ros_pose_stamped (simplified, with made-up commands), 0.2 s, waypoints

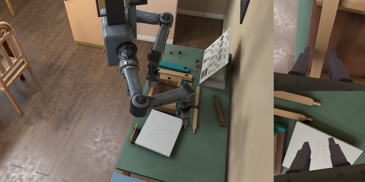R 334 -501 172, 5 3 -100, 2 -100 -3, 42. L 225 -107 94, 0 0 -100, 90 -43 0, 42. Base. Camera -65 -1324 1464, 9 65 -75, 99 -16 -2
right_pose: {position: {x: 0.3342, y: -0.5011, z: 0.1717}, orientation: {x: -0.999, y: -0.009, z: -0.026, w: 0.015}}
right_gripper: {position: 0.0416}
left_pose: {position: {x: 0.2250, y: -0.1068, z: 0.0943}, orientation: {x: 0.847, y: 0.532, z: -0.002, w: 0.001}}
left_gripper: {position: 0.0416}
base: {forward: 0.0000, left: 0.0000, turn_left: 0.000}

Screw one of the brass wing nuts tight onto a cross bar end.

right_pose: {position: {x: 0.3343, y: -0.5010, z: 0.1715}, orientation: {x: -0.999, y: -0.009, z: -0.026, w: 0.015}}
left_pose: {position: {x: 0.2289, y: -0.1028, z: 0.1135}, orientation: {x: 0.847, y: 0.532, z: 0.000, w: 0.005}}
